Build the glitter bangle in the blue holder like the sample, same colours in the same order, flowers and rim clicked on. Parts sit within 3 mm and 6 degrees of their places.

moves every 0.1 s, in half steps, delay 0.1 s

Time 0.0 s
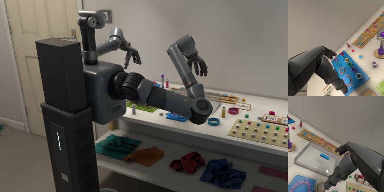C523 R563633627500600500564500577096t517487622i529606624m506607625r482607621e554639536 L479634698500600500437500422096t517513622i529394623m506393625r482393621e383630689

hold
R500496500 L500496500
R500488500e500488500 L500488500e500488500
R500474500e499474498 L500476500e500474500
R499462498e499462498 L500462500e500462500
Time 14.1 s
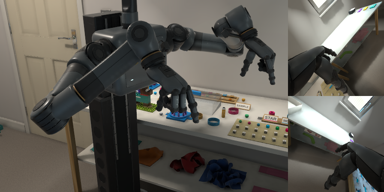C523 R523592431500600500570500429071t517487622i529605624m506544575r487540567e434598448 L603593507501600500429500570071t517513622i529395624m506456575r487460567e603589603

R503500501 B515501562
B512501551
R496498499 B508501534
L497498499 B504500514
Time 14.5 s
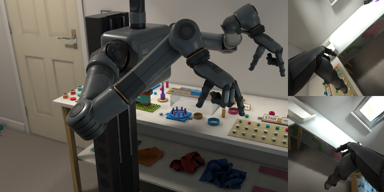C523 R555592438499600500582501443071t517487622i529605624m506544575r487540567e465598437 L618594529500600500417500555071t517513622i529395624m506456575r487460567e599589624

R493498498 L497498497 B501500503
R493500498 B500500505
B500500512
B499500521
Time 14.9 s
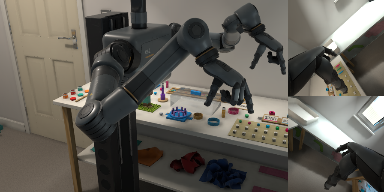C523 R557592439500600500583500445071t517487622i529605624m506544575r487540567e466598437 L618593530500600500416500554071t517513622i529395624m506456575r487460567e598589624

B499500528
R503498503 L499500504 B499500533
L499498503 B499500538
R500500500 B499500542
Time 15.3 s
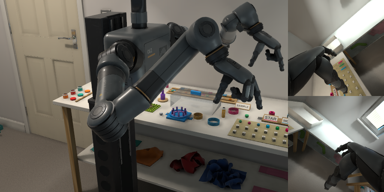C523 R566592445500600500587500452071t517487622i529605624m506544575r487540567e476598436 L620593541500600500412500547071t517513622i529395624m506456575r487460567e593589633

B499500547
R501500502 L501500502 B499500553
B499500557
B499500561
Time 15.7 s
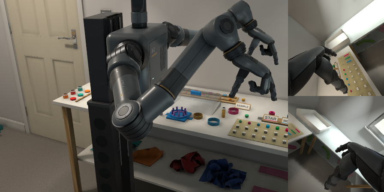C523 R582592458500600500593500464071t517487622i529605624m506544575r487540567e493598436 L622593561500600500406500534071t517513622i529395624m506456575r487460567e581589648

B498500565
L498500501 B498500570
B498500572
B499500576
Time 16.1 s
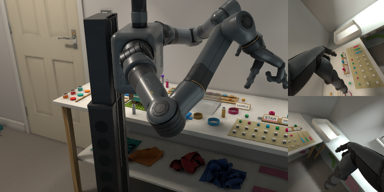C523 R602592483500600500599500486071t517487622i529605624m506544575r487540567e524598443 L617593592500600500401500512071t517513622i529395624m506456575r487460567e556589671

R501500502 B499500578
B498500580
B498500583
B498500584
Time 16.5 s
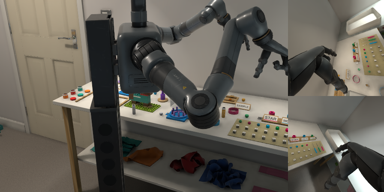C523 R616592510499600500600501507071t517487622i529605624m506544575r487540567e544598452 L608594620500600500400500491071t517513622i529395624m506456575r487460567e535589682

B498500585
B498500585
B498500586
B498500586
